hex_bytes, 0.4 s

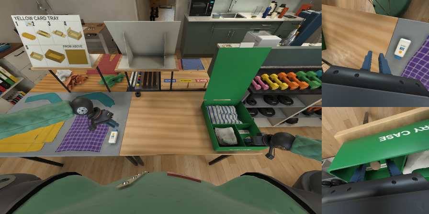R 608 717 269, 0 93 37, -100 0 0, 56. L -280 583 311, 43 90 0, -90 43 0, 20. Base. Head 0 52. Camera 764, 0 79 61, 100 0 0

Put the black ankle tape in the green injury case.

6F38335BA7FD83C8027D78077FE7FD800800800D1B800800800800800
